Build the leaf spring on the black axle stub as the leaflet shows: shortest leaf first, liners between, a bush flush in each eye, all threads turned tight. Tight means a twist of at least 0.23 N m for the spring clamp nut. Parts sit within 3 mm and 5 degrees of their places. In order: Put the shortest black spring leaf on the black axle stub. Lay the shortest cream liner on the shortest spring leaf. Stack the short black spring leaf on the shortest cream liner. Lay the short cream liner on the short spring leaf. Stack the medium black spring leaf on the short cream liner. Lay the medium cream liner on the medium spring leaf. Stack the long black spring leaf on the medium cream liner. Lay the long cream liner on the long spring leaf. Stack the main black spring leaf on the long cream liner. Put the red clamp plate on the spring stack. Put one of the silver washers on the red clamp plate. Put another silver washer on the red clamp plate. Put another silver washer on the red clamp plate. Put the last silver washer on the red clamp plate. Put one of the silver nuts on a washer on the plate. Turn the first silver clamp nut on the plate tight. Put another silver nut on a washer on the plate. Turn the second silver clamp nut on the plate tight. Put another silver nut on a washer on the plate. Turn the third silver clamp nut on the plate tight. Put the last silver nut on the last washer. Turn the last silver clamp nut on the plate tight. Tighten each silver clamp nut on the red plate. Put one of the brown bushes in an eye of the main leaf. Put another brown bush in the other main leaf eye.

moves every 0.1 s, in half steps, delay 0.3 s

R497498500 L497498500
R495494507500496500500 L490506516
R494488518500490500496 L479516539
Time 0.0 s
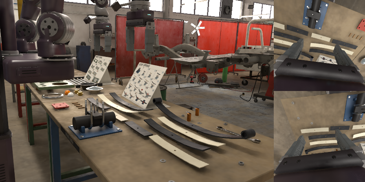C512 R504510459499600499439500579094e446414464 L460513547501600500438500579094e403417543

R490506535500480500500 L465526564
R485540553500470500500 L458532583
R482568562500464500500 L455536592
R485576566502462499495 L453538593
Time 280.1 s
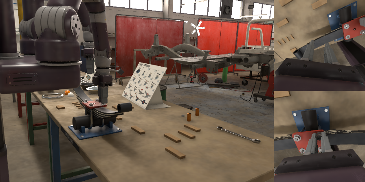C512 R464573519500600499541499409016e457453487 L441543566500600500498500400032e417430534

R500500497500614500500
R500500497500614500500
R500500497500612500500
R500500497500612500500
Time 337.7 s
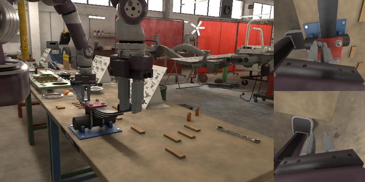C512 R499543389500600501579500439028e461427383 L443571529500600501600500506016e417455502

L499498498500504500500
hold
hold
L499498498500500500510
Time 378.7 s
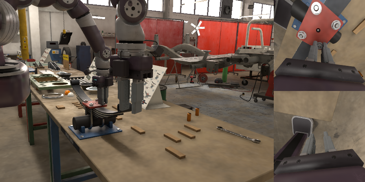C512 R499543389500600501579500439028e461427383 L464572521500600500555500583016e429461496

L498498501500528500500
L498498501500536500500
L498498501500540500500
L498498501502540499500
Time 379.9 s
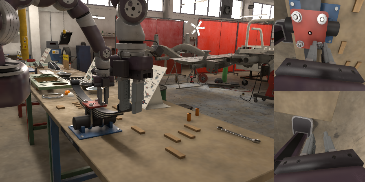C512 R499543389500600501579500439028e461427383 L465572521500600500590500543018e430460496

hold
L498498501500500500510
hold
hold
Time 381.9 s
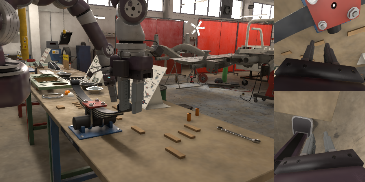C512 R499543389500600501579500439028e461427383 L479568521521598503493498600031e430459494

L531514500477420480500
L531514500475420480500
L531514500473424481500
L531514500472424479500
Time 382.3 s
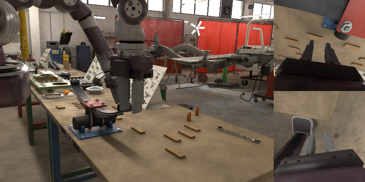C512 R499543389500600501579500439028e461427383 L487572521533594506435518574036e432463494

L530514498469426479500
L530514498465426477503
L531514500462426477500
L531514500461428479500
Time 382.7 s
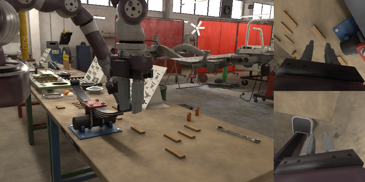C512 R499543389500600501579500439028e461427383 L494576521542590507411539523036e433469494

L533514498458430478500
L531514497458430478500
L531512500455430478500
L530512498453432479504
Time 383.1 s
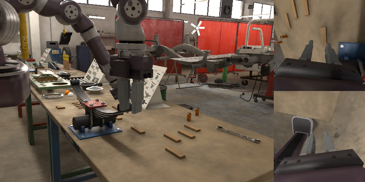C512 R499543389500600501579500439028e461427383 L500579521550586506418550472039e433474494

L531512500452434478500
L533514498451434479500
L531514500449436478500
L530512498451438479500
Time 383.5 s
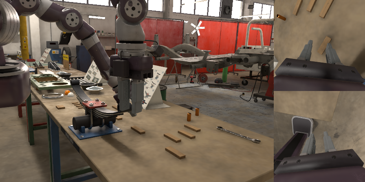C512 R499543389500600501579500439028e461427383 L508582520561579506457539418043e434483494

L526510499457448481500
L518506500467460486500
L510502499482478492500
hold
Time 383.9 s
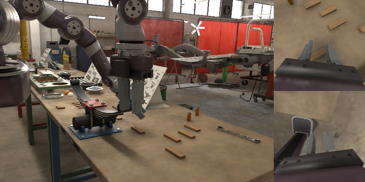C512 R499543389500600501579500439028e461427383 L514585520568573507501509400043e436490494

hold
hold
hold
B504501500
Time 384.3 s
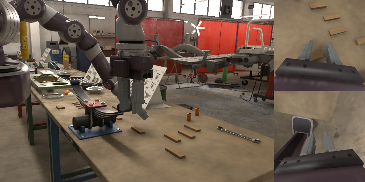C512 R499543389500600501579500439028e461427383 L516586520570571508511500401043e436492493

B511502500
B520503500
B529505500
B537507500
B544508500
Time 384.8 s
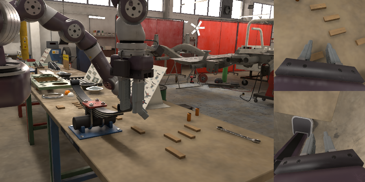C512 R501543391500600501579500439028e464427386 L517585522570571508510501401043e439492496

B550508500
B555509500
B559510500
B563511500
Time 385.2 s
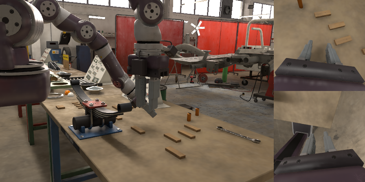C512 R513543402500600501579500439028e478427397 L530586533570571508510501401043e453492508

B566512500
L498498501 B567512500
B566512500
B565511500
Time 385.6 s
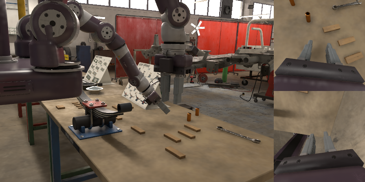C512 R530543416500600501579500439028e492427410 L546586547570571508510501401043e467492521

B562511500
B559510500
B554510500
B549508500
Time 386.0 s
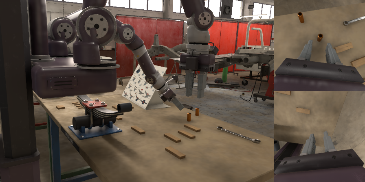C512 R551543435500600500579500439028e512427428 L567586566570571508510500401043e487492539

B543507500
B536506500
B527505500
B519503500
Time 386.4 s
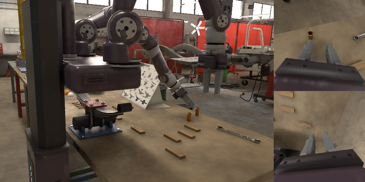C512 R570543452500600500579500439028e533427447 L586586583570571507510500401043e508492557

B510502500
hold
hold
hold
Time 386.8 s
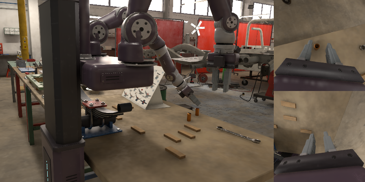C512 R578543459500600500579500439028e539427452 L594586590570571507510500401043e514492563

hold
hold
hold
hold
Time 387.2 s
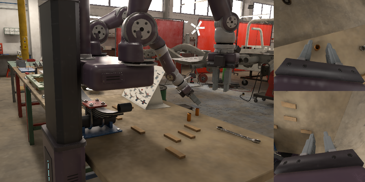C512 R578543459500600501579500439028e540427453 L594585590570571508510501401043e515492563

hold
hold
hold
hold
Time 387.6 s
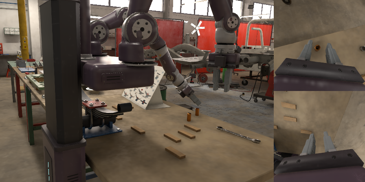C512 R578543459500600501579500439028e540427453 L594586590570571508510500401043e515492563

hold
hold
L504512502500500500495
L512528505500500500493
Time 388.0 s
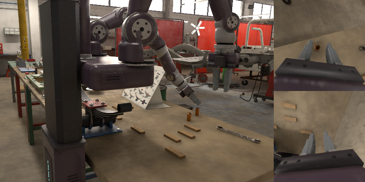C512 R578543459500600501579500439028e540427453 L594586590570571508510500401043e515492563

L511536504
L507534502
L501528502
L497524500
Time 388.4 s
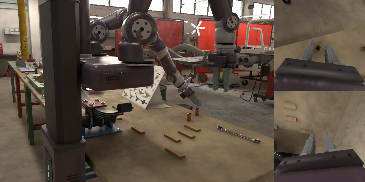C512 R578543459500600501579500439028e540427453 L596590591570571507510500401036e516498564

L496514498
hold
hold
hold
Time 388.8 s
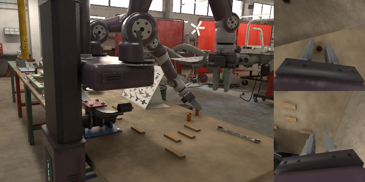C512 R578543459500600501579500439028e540427453 L597595591570571507510500401036e516502564

L497496500499500498464
hold
L497498500
hold
hold
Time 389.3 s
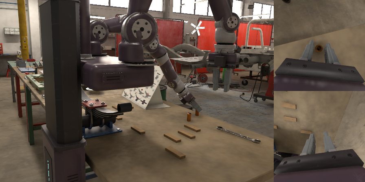C512 R578543459500600501579500439028e540427453 L597596591570571507510500401036e516503564

hold
R504506526506496498500 L497472500503502500500
R507516554515494495503 L491444502508506501500
R511526583522490495500 L471422509523522502500
R512530600528488492500 L445418513537540503500
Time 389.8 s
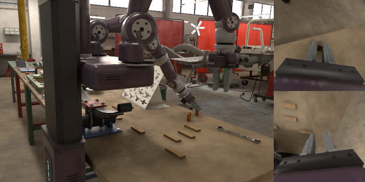C512 R578543459500600501579500439028e540427453 L597596591570571507510500401020e516503564

R512532609530486492500 L431422517548552504500
R512532609530486492500 L425434520554558504500
R511532611530486492500 L422438522558562506500
R510532610529486494504 L420440521559562505500
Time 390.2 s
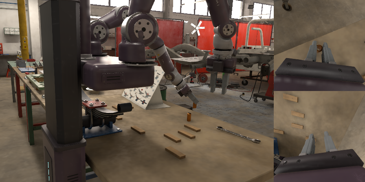C512 R581549475503599514583505444031e544431457 L591582593571570508496516401020e511490564

R507532610527484495500 L420440521559560505500
R505532607526486493504 L422442520559558505500
R502532607523486490500 L423440521562558505500
R499534606521486487500e497536521 L423440521562558505500e441456493
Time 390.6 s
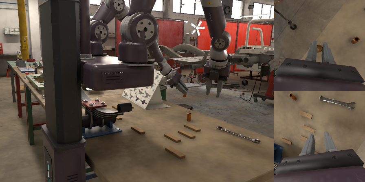C512 R583557500504594534589512456035e548444467 L573568598572569507454555430020e495475564

R493536606518488487500 L422442522563558506500e446452496
R490538606518488487503e495538528 L422442522563558506500e452448499
R488536603518488487500 L425448523563556506500e456452501
R486536604518486487500e494540526 L426456521565554505500e459458501
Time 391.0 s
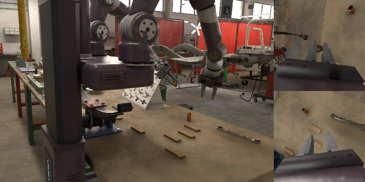C512 R584565521505588547594512467037e549456476 L557556603573568509434573483020e482465562

R481540603518486487500e498538531 L425486520566554506500e464480507
R479536602520488486503e499530533 L428510520563550506500e472498519
R474540602521488487500e499536535 L439530518553542507500e478512524
R474540596521488487500e499536533 L454532513542532506500e485514523
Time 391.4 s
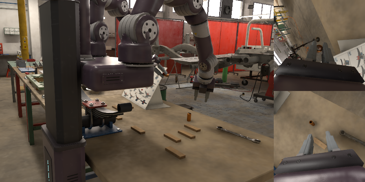C512 R581573543507582557597508477040e548468487 L542547607575566512436565542020e473457562

R479540574516490488500e499538533 L474520507525518505500e493510514
R488536547512494492500e501530526 L489504499e497502505
R491522521
hold
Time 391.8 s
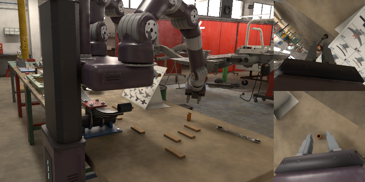C512 R576582563508574567599502486043e548480498 L530553611575564514450541577020e470460566

R499498498
hold
hold
hold
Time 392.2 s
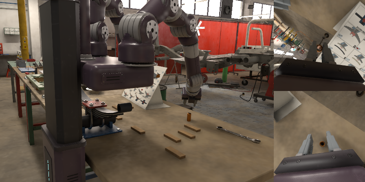C512 R575586567508571570599500488043e548484501 L530553611575565515451539578020e470459566

R502498496 L502498496
hold
R502498496
L500496497
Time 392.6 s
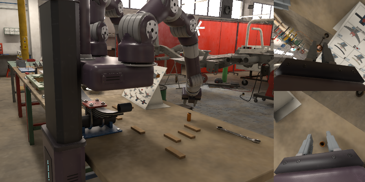C512 R575586568508571570599500488043e548484501 L530553611575565515451539578020e470459566

hold
hold
R498516491502498499495
R498536486502498499493
R498544486
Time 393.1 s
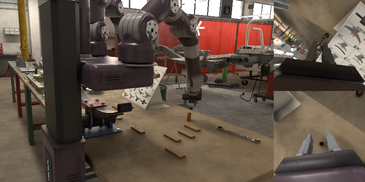C512 R576586567508571570599500488043e549484500 L530553611575565515451539578020e470459566

R499538490
R500534494
R499528496
R499514496
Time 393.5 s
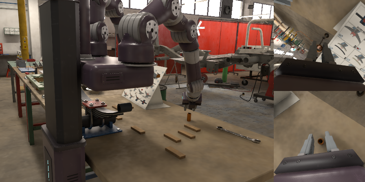C512 R575594565508571570599500489036e549491500 L530553611575565515451539578020e470459566

hold
R500498497
hold
R499498498502500499464
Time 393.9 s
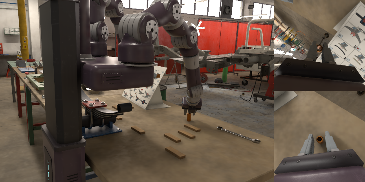C512 R575598565508570571599500489036e550495500 L530553611575565515451539578020e470459566

hold
hold
hold
hold
hold
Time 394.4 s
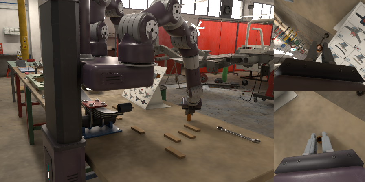C512 R575598565508570571599500489020e549495500 L530553611575565515451539578020e470459566

hold
hold
R497498497
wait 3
R499470496 L499476498
R502442490499498496500 L499460498
R514422467497486481500 L499480496
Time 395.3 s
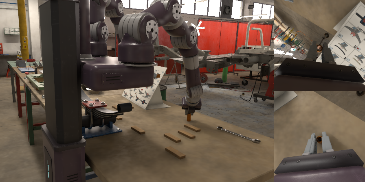C512 R575598565508570571599499489020e549495500 L530553611575565515451539578020e470459566

R523424438495474467500 L498514494
R535436415494464453500 L499522496
R541450404492458444500
R543458397489456441500
